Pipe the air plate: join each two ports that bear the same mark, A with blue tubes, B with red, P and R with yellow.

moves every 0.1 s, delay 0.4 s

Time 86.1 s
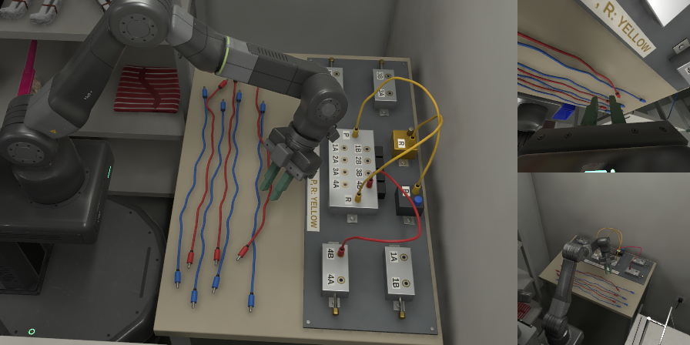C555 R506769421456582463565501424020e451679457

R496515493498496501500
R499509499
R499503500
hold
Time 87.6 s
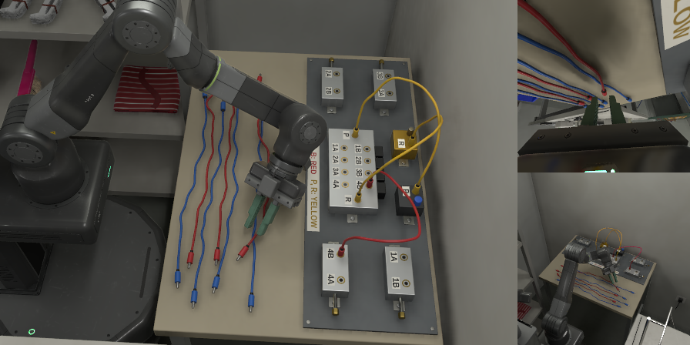C555 R499778407459571442582500443020e453680455

R484512481
R488512486
R492508493
R495504499
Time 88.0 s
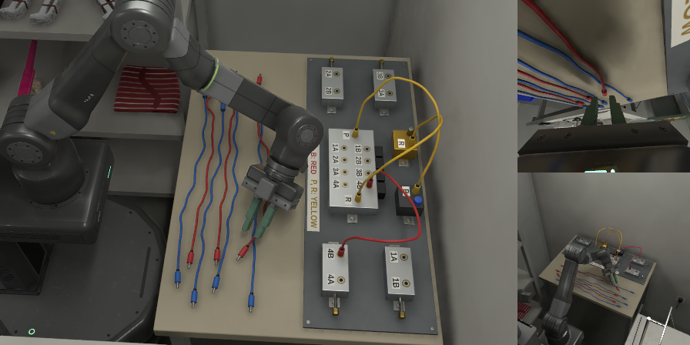C555 R497780404460571441583500444020e452680455

R498504501
R499506501
R499504500
R499501500
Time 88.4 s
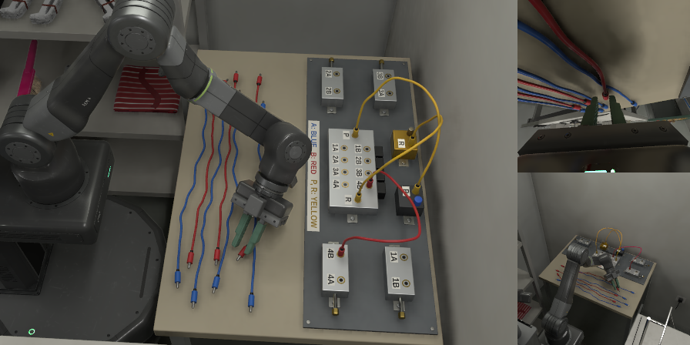C555 R493784399461571441583500445020e452680451

hold
R499500500500500500480
hold
hold
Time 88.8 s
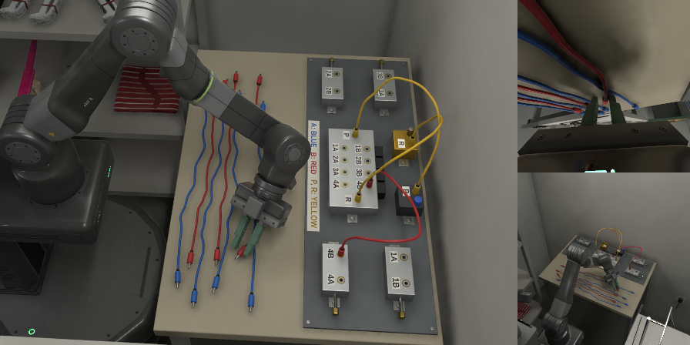C555 R493786399461571441583500445020e453680451

hold
hold
hold
hold
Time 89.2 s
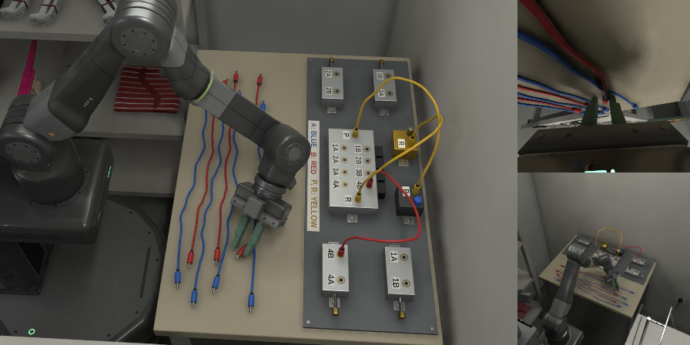C555 R493786399461571441584500445019e453680451

hold
R499493500
R499485501502501499500
R500476501505506496500
R500472502508510494500
R503472505509512492500
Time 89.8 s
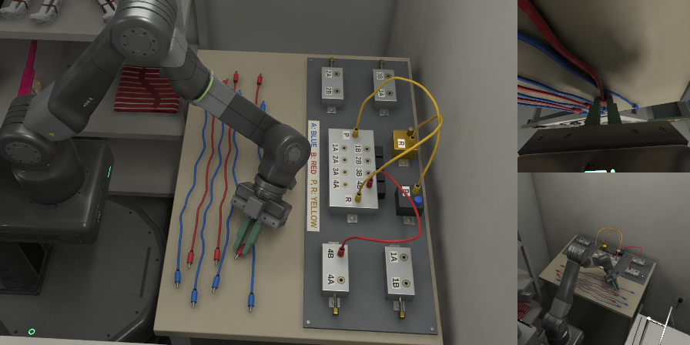C555 R493786399461570441584500445011e453680451

R506475509509513491500
R509480514509513491500
R511484517509513491500
R512488519509513490500
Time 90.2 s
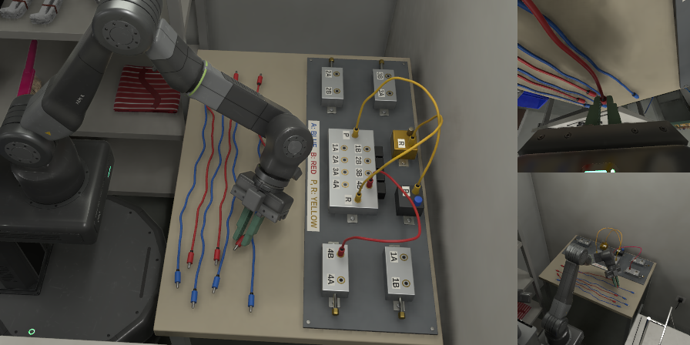C555 R493775400460578452577500437011e447676450

R513492521508512489500
R513494521507512489500
R514496522507513489500
R514497522507513488500
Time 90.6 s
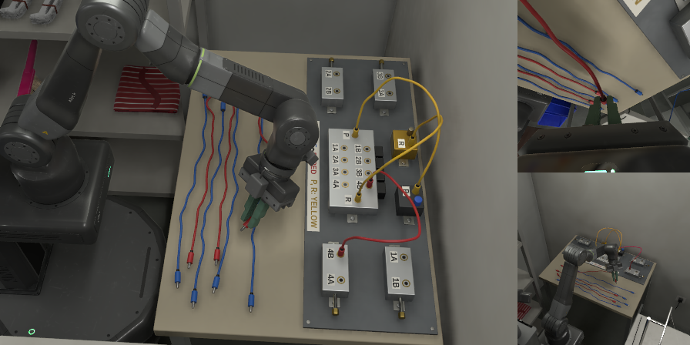C555 R498767407464589471563500422011e442672449

R514497522506513488500
R514496522505512488500
R514497522505512488500
R513497522504513487500
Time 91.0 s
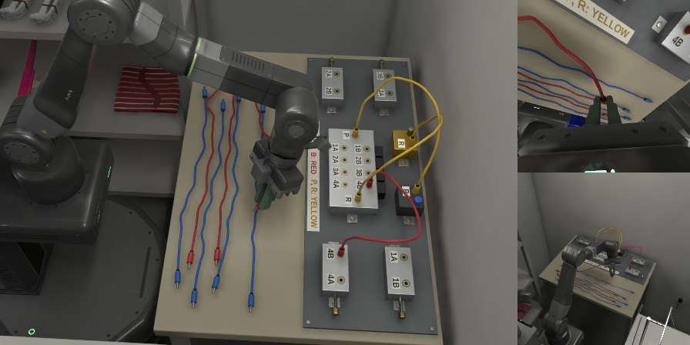C555 R504765416476596487547500412011e439670449

R513497521503513487500
R514496521503512487500
R514496522503512487500
R514496522502513487500
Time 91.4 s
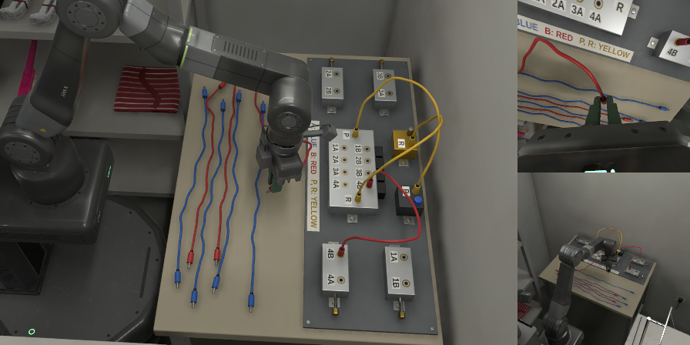C555 R511764426493600498529500404011e435667451

R514496521501513487500
R514497521500512486500
R514497522499512486500
R515497521499512487500
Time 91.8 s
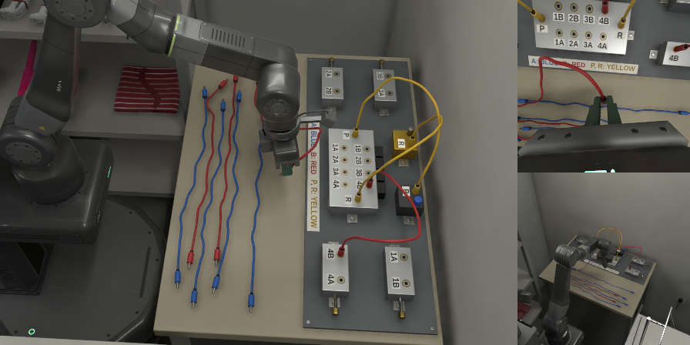C555 R517763435512599501509500400011e430664454

R517497519498513487500
R519497516497513487500
R523497514497512487500
R530498509497512486500
